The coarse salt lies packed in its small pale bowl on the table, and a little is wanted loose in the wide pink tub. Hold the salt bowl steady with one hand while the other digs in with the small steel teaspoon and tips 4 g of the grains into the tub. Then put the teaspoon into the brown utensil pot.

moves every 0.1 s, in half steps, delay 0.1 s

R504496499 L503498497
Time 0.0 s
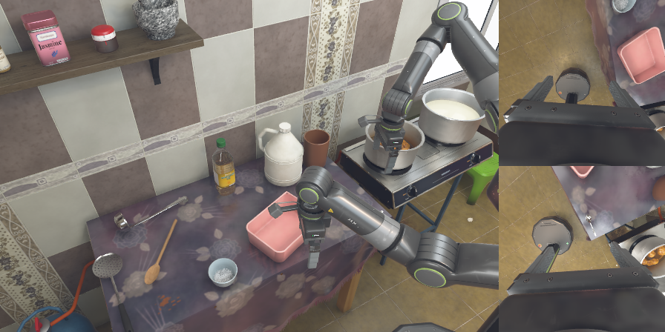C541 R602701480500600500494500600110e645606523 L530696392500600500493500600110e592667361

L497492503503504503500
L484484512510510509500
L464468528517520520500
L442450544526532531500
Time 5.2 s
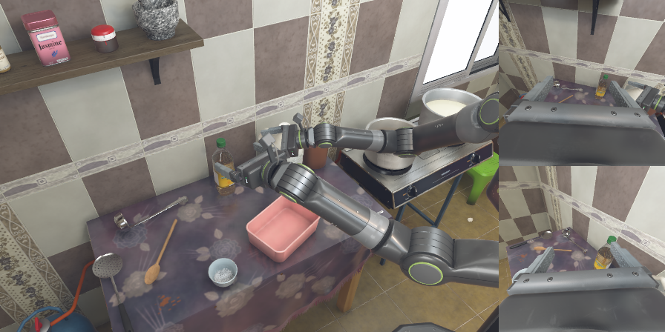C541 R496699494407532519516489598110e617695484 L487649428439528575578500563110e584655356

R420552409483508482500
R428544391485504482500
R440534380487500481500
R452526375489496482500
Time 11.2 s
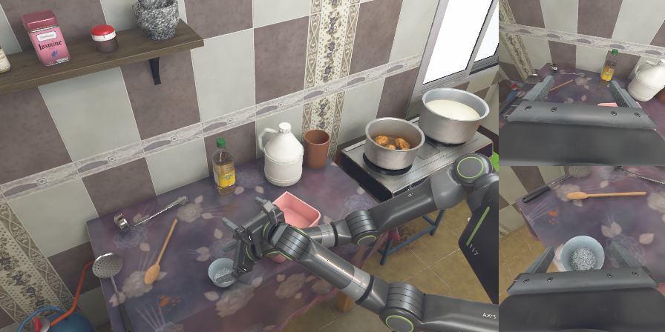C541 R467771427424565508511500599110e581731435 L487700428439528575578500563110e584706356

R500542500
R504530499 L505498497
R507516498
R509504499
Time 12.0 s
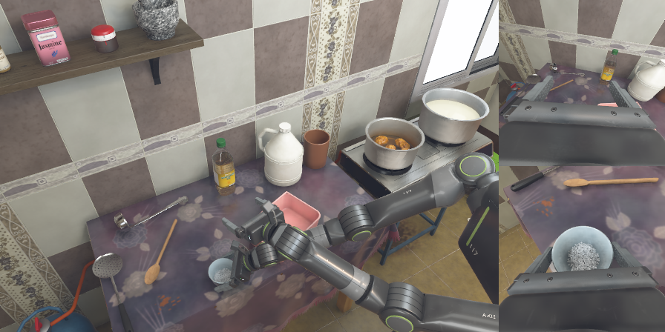C541 R465783427424564508511499599110e575721431 L487700428439528575578500563110e584706356

hold
hold
hold
hold
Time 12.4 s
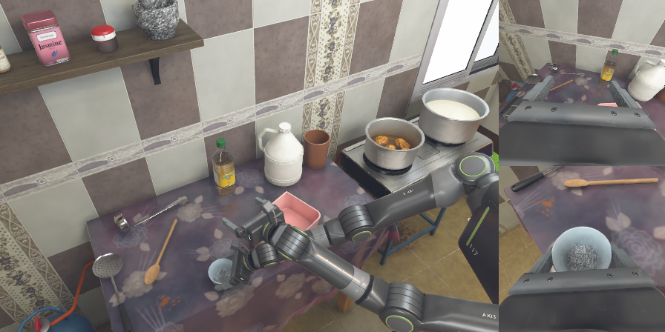C541 R465782427424565508511500599099e575721431 L487700428439528575578500563110e584706356

hold
hold
hold
R512488502500502500500
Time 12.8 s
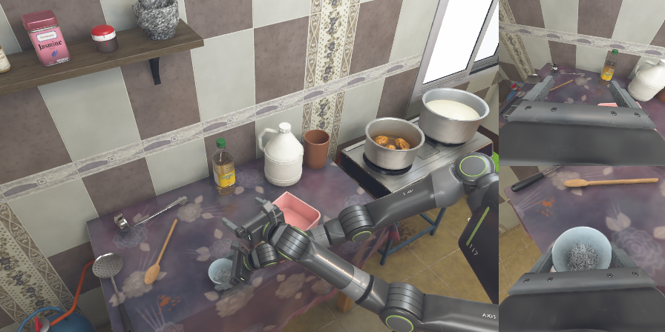C541 R465782427424565508511500599099e575721431 L487700428439528575578500563110e584706356

R520482502
R537480503500508500500
R554484507499514502500
R564486510501518503500
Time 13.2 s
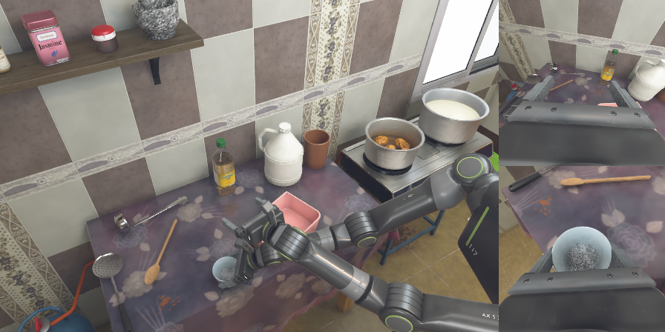C541 R471780429425565513517500599099e585736434 L487700428439528575578500563110e584706356

R564492510501520503500
R544500508501516503500
R524508504500508500500
R511508499
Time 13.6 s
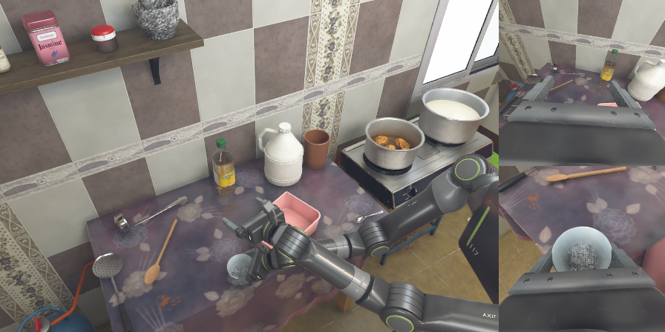C541 R481781431427565521528499596099e594745433 L487700428439528575578500563110e584706356

R505504497500500500511
R503500499
hold
R503496499
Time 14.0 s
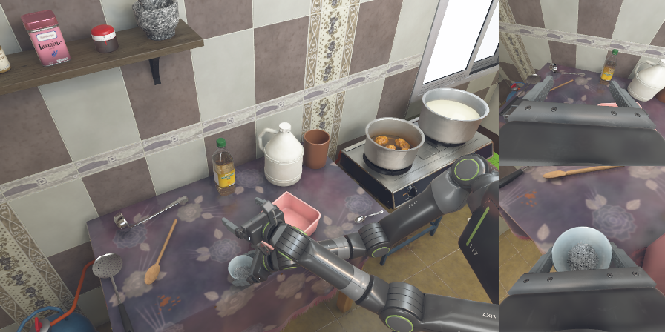C541 R482782431427565521528500596104e594745433 L487700428439528575578500563110e584706356

hold
hold
hold
hold
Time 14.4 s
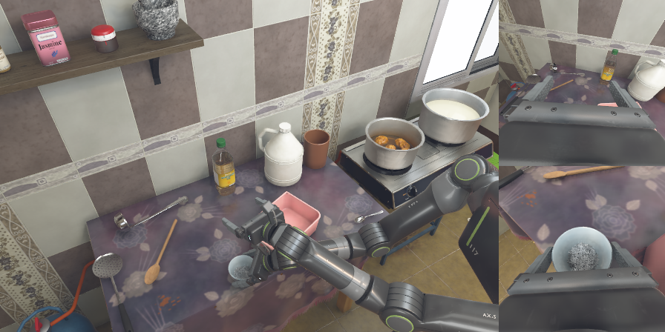C541 R482782431427565521528500596110e594745433 L487700428439528575578500563110e584706356

hold
R503496499 L505496497
R503488499e494486498 L505488497e496484499
R503474499e494472498 L505476497e496470499
R503460499e494458498 L505460497e496456499
R504450499e494454500 L506448496e494448498
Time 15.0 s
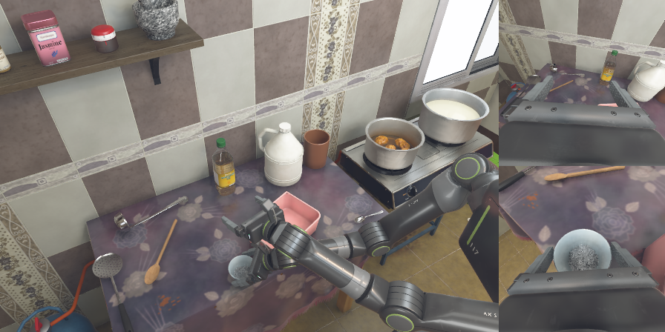C541 R481779431427565521528500596110e594741433 L487697428439528575578500563110e584702356

R504450499e494454500 L506450496e494448498
R503454499e494454498 L505454497e496450499
R503458499e492454498 L505460497e496452499
R503460499e494454498 L505462497e496454499
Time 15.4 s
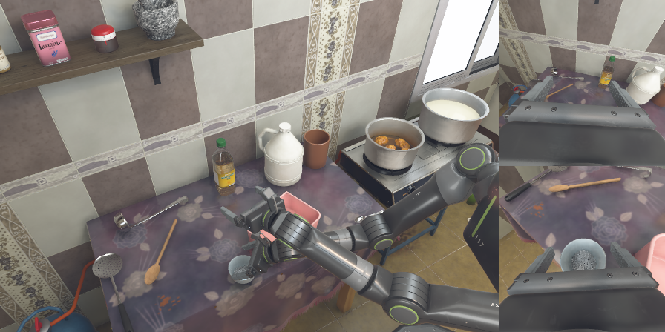C541 R482768431427565521528499596110e594732433 L487686428439528575578500563110e583692356

R503460499e494454498 L505460497e496454499
R503458499e492454498 L507458498e496454499
R503458499e492454498 L505458497e496454499
R503464499e494456498 L505466497e496456499
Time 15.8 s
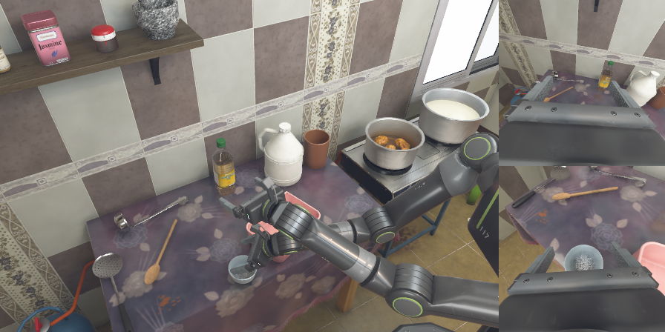C541 R482761431427565521528500596110e594726433 L487678428439528575578500563110e583686356

R503476499e494458498 L505478497e499464497
Re494474498
hold
L505498497
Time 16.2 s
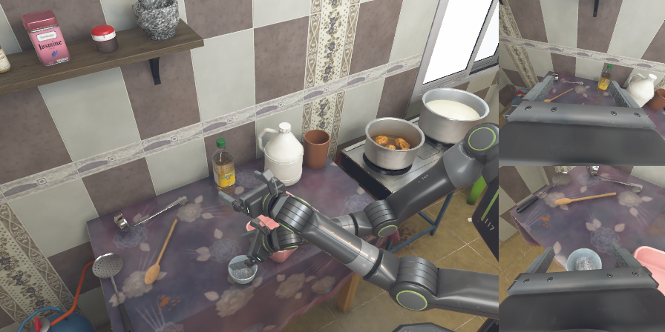C541 R482756431427565521528500596110e594719433 L487674428439528575578500563110e584680356

hold
hold
R513498504491506503460 L508512496
R525502512477510507460 L508532496
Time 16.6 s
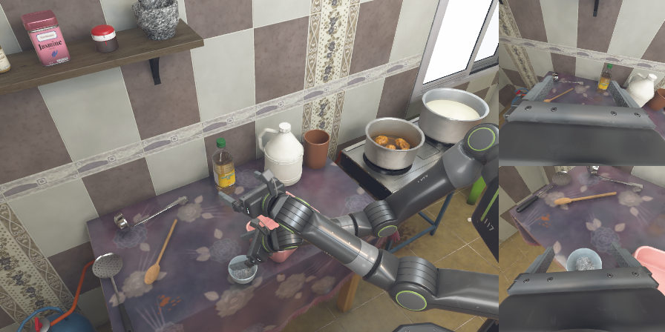C541 R482756431427565521528501596110e595720434 L487674428439528575578500563110e584681356

R545506525458516514460 L507550498
R562504537441524519500 L506554500
R577500548431526520500 L507538498
R588492553429524519460 L506512496
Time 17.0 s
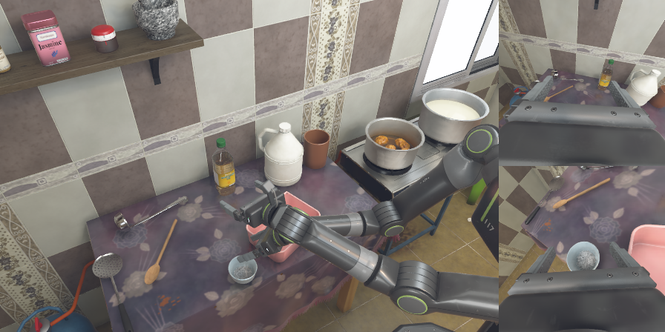C541 R492757438422562509540538583091e611731445 L487685428440528575578500563110e586686356

R600488555430522515460 L506500496
R609488554431518512460 L506498496
R614490549434514508460
R618494546439512501460
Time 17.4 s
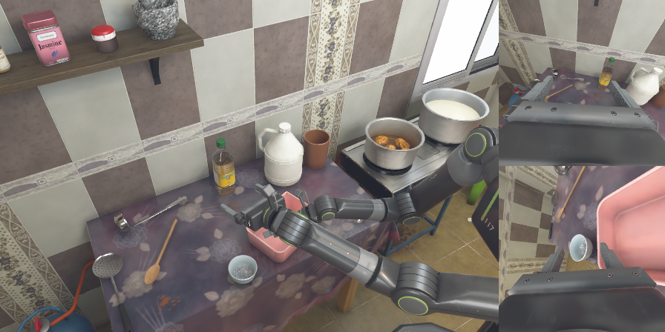C541 R515755450416554490545577545062e636737466 L487686428439528575578500563110e586686356

R620502545441512494471
R621508541443512488500
R623516542447514483500
R621522541449516477500
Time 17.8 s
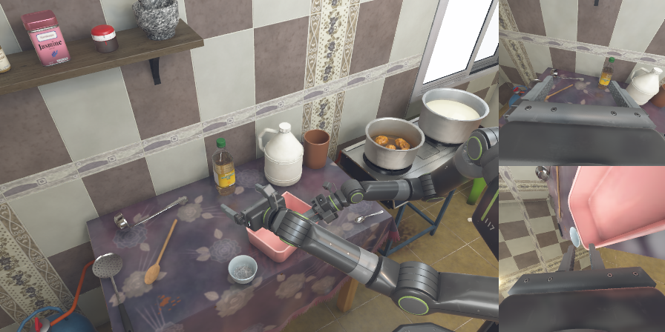C541 R541756460418552475553585502026e662730486 L487686428439528575578500563110e586685356

R621528543450520473500
R620532545451524470500
R619532547454528466500
R619532549457530465500
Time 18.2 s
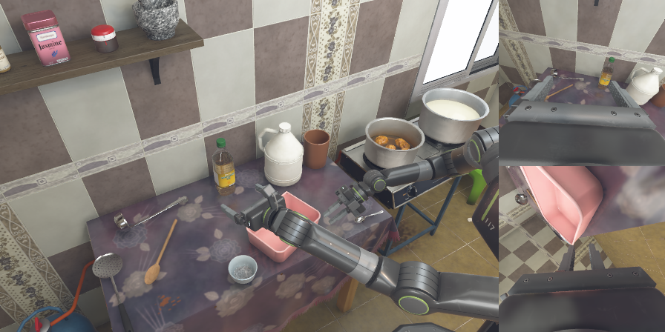C541 R568763471425558467567564462026e682714500 L487686428439528575578500563110e586685356

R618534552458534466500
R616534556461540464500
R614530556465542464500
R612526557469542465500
